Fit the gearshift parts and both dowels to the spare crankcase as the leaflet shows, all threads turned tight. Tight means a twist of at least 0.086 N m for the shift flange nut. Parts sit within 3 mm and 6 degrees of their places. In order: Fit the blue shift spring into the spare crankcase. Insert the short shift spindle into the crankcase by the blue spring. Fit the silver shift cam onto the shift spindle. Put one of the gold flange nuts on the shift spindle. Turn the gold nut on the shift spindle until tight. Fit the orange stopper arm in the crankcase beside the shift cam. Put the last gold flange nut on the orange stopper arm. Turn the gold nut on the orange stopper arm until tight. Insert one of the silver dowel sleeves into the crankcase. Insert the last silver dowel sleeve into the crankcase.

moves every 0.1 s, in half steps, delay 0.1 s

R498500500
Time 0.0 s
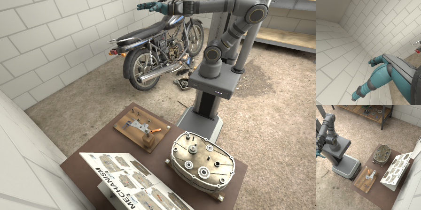C547 R480552458423495436436501577080t513490603i518589604m503590605e609559449

B504501499
B513504497
B526508495
B538512493
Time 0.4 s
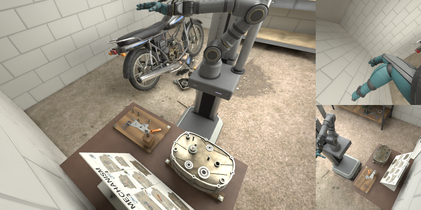C547 R480552457423495437437501577080t513490603i518589604m503590605e608559447

B549515491
B557517489
B562519487
B563519487
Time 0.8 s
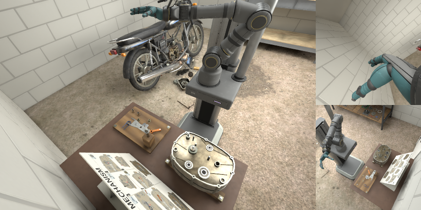C547 R472552435421495439439501579080t513490603i518589604m503590605e600559421

B562519488
B558517489
B550515490
B540512492
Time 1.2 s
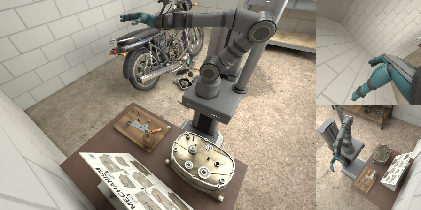C547 R464552414419495442442501581080t513490603i518589604m503590605e591559396

B528509494
B515505497
hold
hold
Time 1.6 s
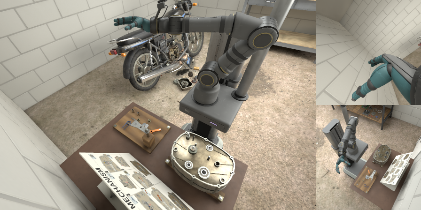C547 R461552408418495443443501582080t513490603i518589604m503590605e588559388

hold
hold
R497502496504500501500
R493510491518500502500
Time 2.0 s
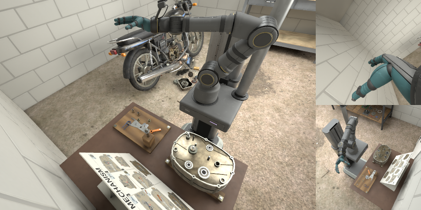C547 R461552409418495443443501582080t513490603i518589604m503590605e588559388

R490520481538502503500
R485530474562500506500
R486534470578498506500
R485536474588492507500
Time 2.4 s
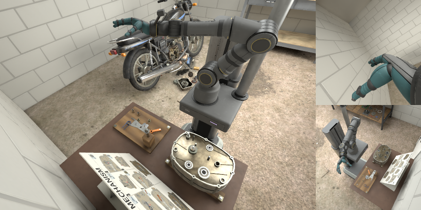C547 R459557405418512444443473578080t513490603i518589604m503590605e584561380

R487532476592488506500
R486532480592482506500
R488530480590476504500
R488528480589470501500
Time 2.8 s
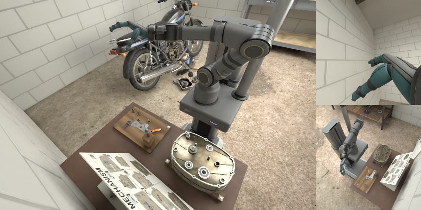C547 R458564401422540451439435544080t513490603i518589604m503590605e577560375

R488528480587466499500e461478519
R488528482585460499500e458476525
R488530482583456497500e458476531
R488530482582452492500e456474541
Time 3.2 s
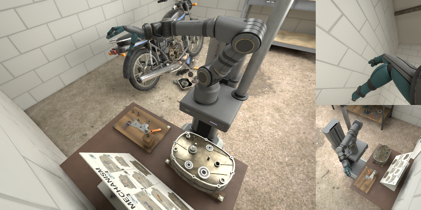C547 R456570398433564462434425490080t513490603i518589604m503590605e570556380

R488532482578450490500e458474547
R488532480574446487500e454474557
R488536480571442485500e451476564
R488540480567440480500e448478574
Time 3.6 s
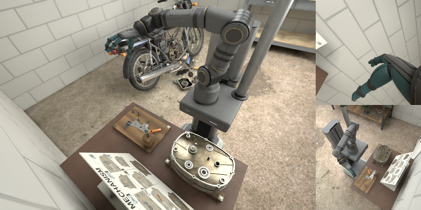C547 R455575395447581476440444443080t513490603i518589604m503590605e564553386

R488544480561442478500e445482584
R488540482549450480500e451490580
R490534487534462484500
R495520491519478490500
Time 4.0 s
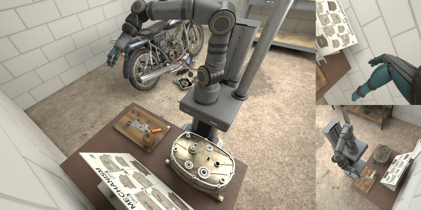C547 R453583392463593492461477411080t513490603i518589604m503590605e555549400

R499510496
hold
hold
hold
hold
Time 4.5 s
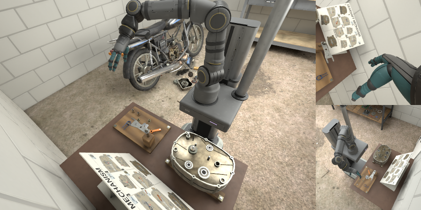C547 R453585392467594495467483407080t513490603i518589604m503590605e552549406

R498506498
R498516498e500516498
R498530498e500532498
R498544500e502546498
R498554500e502548500
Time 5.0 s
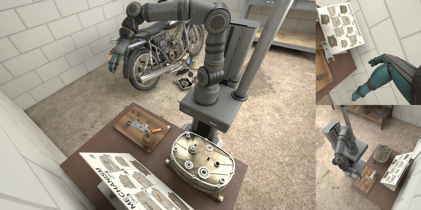C547 R453588392467594495466483407080t513490603i518589604m503590605e552551406

R498558500e502548500
R500554500e502548500
R500550500e502548498
R500548498e502548498
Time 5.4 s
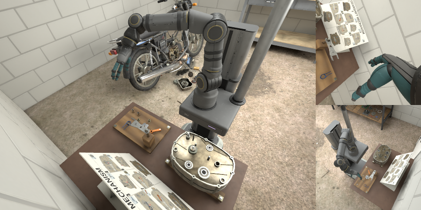C547 R453599392467594495466483407080t513490603i518589604m503590605e552562406

R498550498e500548498
R498548498e500548500
R498548500e502548500
R498544500e502548500
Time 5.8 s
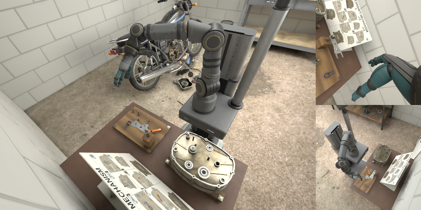C547 R453608392467594495466483407080t513490603i518589604m503590605e552571406

R498546500e502548500
R500546500e502548500
R500548498e502548500
R500548498e502548500
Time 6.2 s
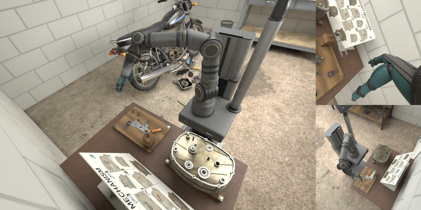C547 R453615392467594495466483407080t513490603i518589604m503590605e552578406

R498548500e500548500
R498548500e500548500
R498546500e500548500
R500542498e502548500
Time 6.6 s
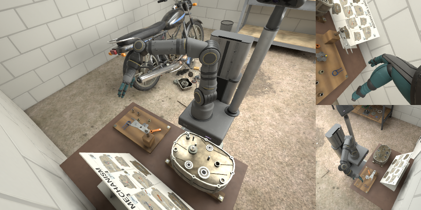C547 R453625392467594495466483407080t513490603i518589604m503590605e552589406

R500532500e502546500
R498518500e500532500
R498508500e500514500
hold
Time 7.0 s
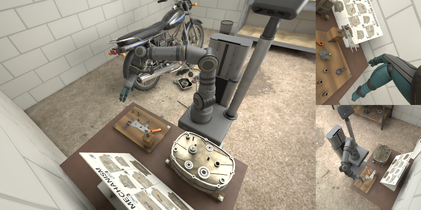C547 R453630392467594495466483407080t513490603i518589604m503590605e551595406

hold
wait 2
Rm500498500
Ri498500500m500484499
Ri496500500m500463488
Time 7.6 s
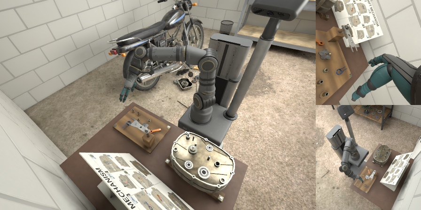C547 R453631392467594495466483407080t513490603i518589604m503589605e552595406

Ri496500500m501453468
Ri497500500m502464463
Rm501484472
Rm501496488
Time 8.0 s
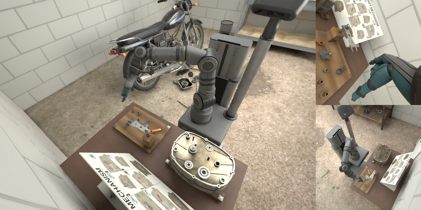C547 R453631392467594495466483407061t513490603i513589604m505538573e552595406

Rm500499494
Rm500500496
R493512491502492502500t500506501i500495501m500500497
R482534480504478502500t500509500i499490498
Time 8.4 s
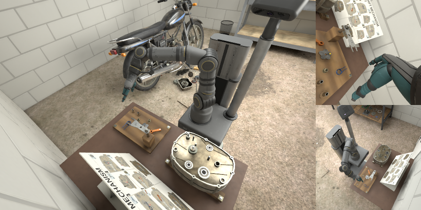C547 R453631392467594495466483407061t513489603i513589604m505537564e552595406

R472558468510454503500t500512495i500488494
R466574463517434506500t500513488i500487487
R467582461521420509500t500511488i500489489
R469586462523414509500t500510491i500490493
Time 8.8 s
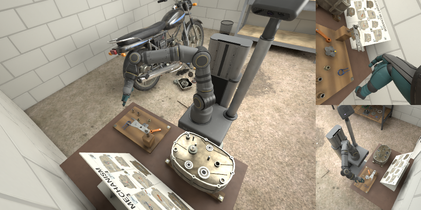C547 R449639387466594492490488401039t513503600i513574598m505537563e543597419

R472588468519412507500t500503499i500498500
R475594473514414504500t501512498i502489496m500500498
R483590478506428501500t500501498i500498499m500499500
R494580483500450498500t500500498m500500501
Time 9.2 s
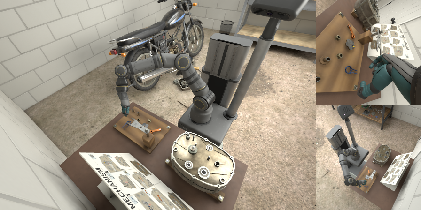C547 R444655381468594485543500410025t513513593i513564592m505537562e521610428

R501554492498474498500t500499499i500500501m500500501
Ri500501501
R502508498500498500500t500501500i500501500
hold
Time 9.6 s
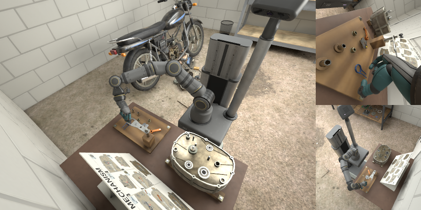C547 R444667379473594478563500422022t513515590i514562591m505537563e512618428

hold
R502500500
R512512500
R522524499
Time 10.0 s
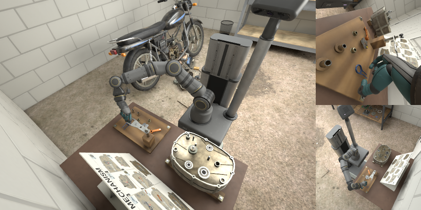C547 R444667379473594478563500422022t513515591i514564591m505537563e513618428

R523532497502502500500
R517532494
R507528495
R501522494
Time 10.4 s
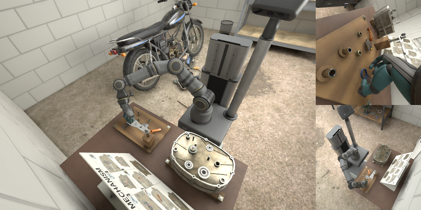C547 R448673378473594479562501422022t513515591i514564591m505537563e515616429

R497514496
hold
hold
Rt500502500i500498501
Rt501508500i501492501
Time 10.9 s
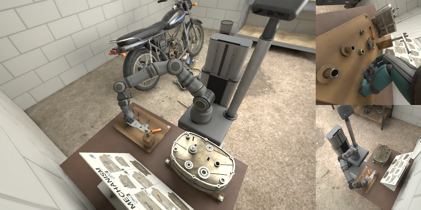C547 R447675378473594479562500422022t513515591i514564591m505537563e515616429

Rt501506500i500498500
Rt500503499i500497499m500500499
Rt500504498i501495498m500500497
Rt500503499i501495499
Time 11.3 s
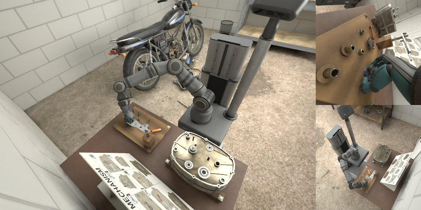C547 R447675378473594479562500422014t514521590i514559591m505537561e514616429

R500500500t500501500i500498500m500500497
Rt500502500i500498500m500500497
Ri500497500
Rt501504499m500500497
Ri501496499
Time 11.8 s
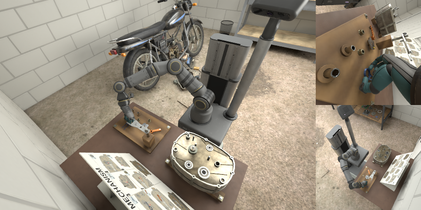C547 R447675378473594479562500422013t514521590i514558591m505537558e515616429

Rt501504499m500500497
hold
Rt500504499i500496499m500501498
Rt500505499
Ri500495499m500501499
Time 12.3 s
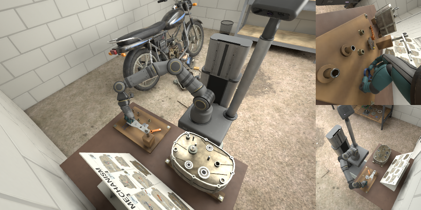C547 R447675378473594479562500422013t514522590i514557591m505538554e515616429

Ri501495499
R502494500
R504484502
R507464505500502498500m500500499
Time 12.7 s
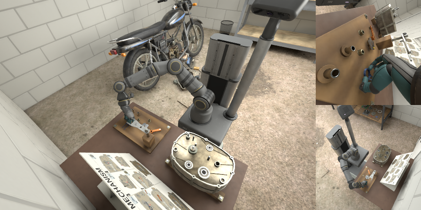C547 R448674378473594479562501422013t514522590i515557591m505538553e515616430

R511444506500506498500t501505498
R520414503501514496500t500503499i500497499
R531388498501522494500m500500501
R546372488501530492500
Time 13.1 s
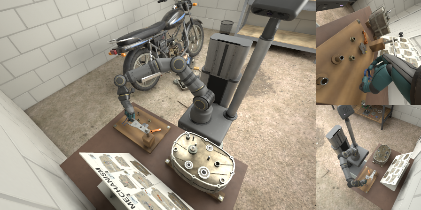C547 R450663379473594481558500418013t514522590i514557591m505538552e519612429

R557372479501534492500t500504499m500499502
R573382467501538492500t501505498i501496498m500500501
R585392454503542492500i501495498
R592414445503544492500t501506498i501494498m500500499
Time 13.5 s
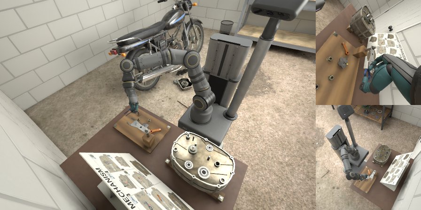C547 R461640375474596487538498408013t514522590i514557591m505538554e534601423

R593434437503544492500t500507498i501493498e634476336
R596450430503546494500t500508497i501493497e632508325
R603454423502550496500e633538344
R612460418502552498500i501492497e634560370
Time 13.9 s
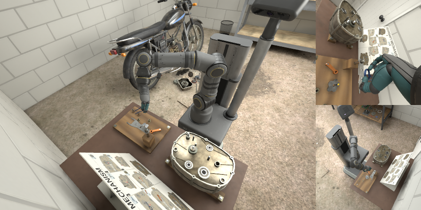C547 R481627362475597498506499400013t514522590i514557591m505537553e564597389

R614472414502554498500e630576396
R616484412504554499500e622588417
R615494410504554501500e611596434
R613502408504554502500e598602446
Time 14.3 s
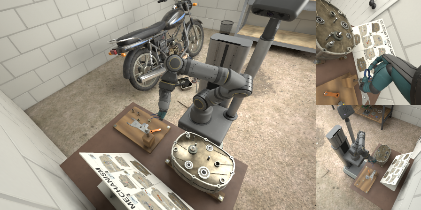C547 R502623347476597508472501404013t514522590i514557591m505537553e586612372

R611508407504552502500e582604458
R611516407504550502500e567600468
R611524407506548503500e559578496
R609530409505544505500e555548523
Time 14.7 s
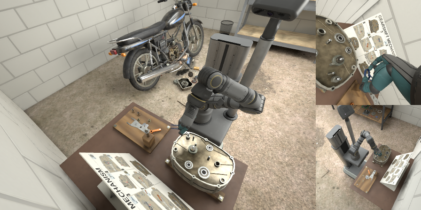C547 R520625332478596517446502416013t514522590i514557591m505537553e597627366

R606534411503540506500e547522538
R602540414501536506500e536510537
R595548418501530506500e523506525
R575550433501522504500e514502518
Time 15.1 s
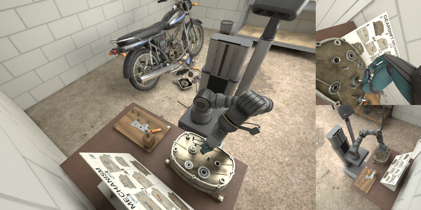C547 R539632316479594525427502432013t514522590i514557591m505537553e606633371

R550550454500516502500e510502513
R525536477e507500511
hold
R500504498
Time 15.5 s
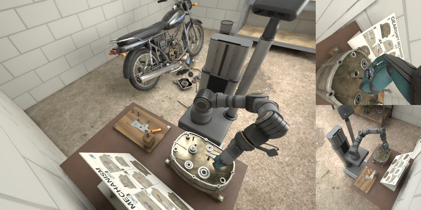C547 R549640308480594527421501438013t514522590i514557591m505537553e608634374

hold
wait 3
R496498501
hold
hold
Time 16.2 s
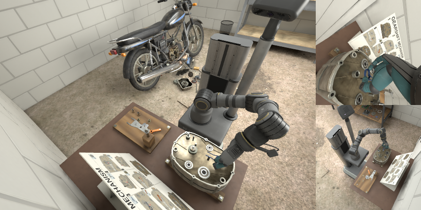C547 R548640308480594527421501438013t514522590i514557591m505537553e608634374

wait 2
R498502500500500502500
R498508500502500502500e503498506
R498512500e505496509
R500512500502500502500e505492511
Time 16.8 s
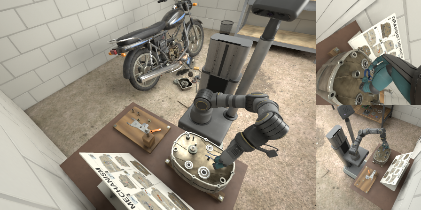C547 R548641308479594527421500438013t514522590i514557591m505537553e609634374

R500512498501500504500e505498509
R500512498e505504507
R500514500501498504500e505506505
R500514500502498502500e505502507
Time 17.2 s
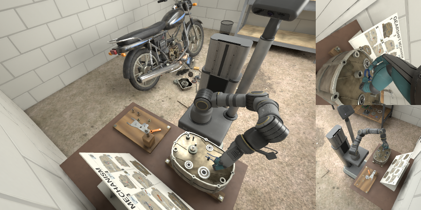C547 R548643308477593528421499438013t514522590i514557591m505537553e609633376

R500514500504498502500e503496508
R500512498502500502500e501494506
R500510500502500502500e503496508
R500508500
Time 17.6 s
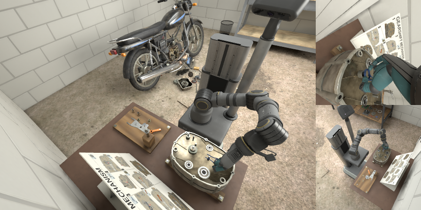C547 R549646308475592530422499438013t514522590i514557591m505537553e610633377

R498508500
R498508500
R498506500
R498506500
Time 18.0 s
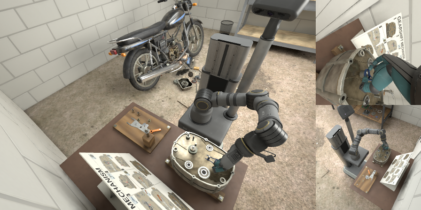C547 R549647308475592530422498438013t514522590i514557591m505537553e611633378

R498506500
R498508500
R498508502
R496510501e501498506
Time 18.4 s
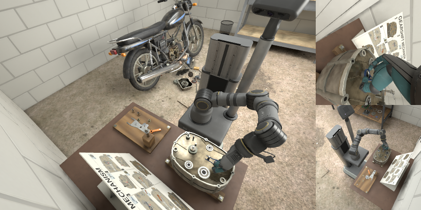C547 R549648308475592530422498438013t514522590i514557591m505537553e611634378

R496510501e501492508
R498512500e501490510
Re501492508
R498506500
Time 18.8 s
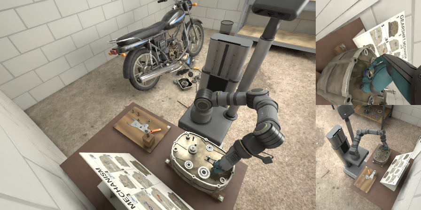C547 R549650308475592530422498438013t514522590i514557591m505537553e611633379

hold
hold
R498500500
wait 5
R498500500500498500500t501504499i501496498
Rt500500499i500499500
Rt500499500i500501500
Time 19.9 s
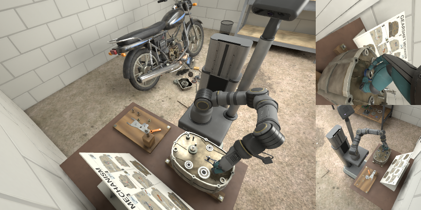C547 R549650308474592529422498437013t514522590i514557591m505537553e611632380

Rt500498500i500502500
Rt500497500i500503500
R498496500t499497500i499503500
R503482494t499495500i499506500m500499503
R507464489500502500500m500499506
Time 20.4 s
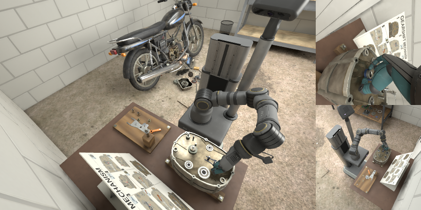C547 R549650308474592529422498437019t513517590i514561591m505537554e611632380

R510450485i500503500m500499506
R512448485m500500505
R507464489i500499500m500500504
R503482494
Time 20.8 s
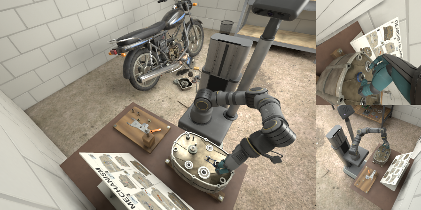C547 R552641305474592530422498438023t513515590i514564591m505536561e608629377

hold
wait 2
Rt500500501i500501502m500500501
Rt501496507i500506508m500501510
Rt502488513i501516513m499509527
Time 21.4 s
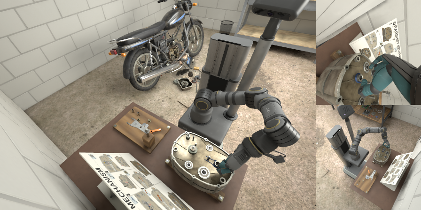C547 R552641305474592530422498438022t513515590i513564592m505536562e607629377

Rt501479512i502520510m498532539
Rt501480507i504515505m499550532
Rt498486501i504507501m500539516
Ri503504500m500524502
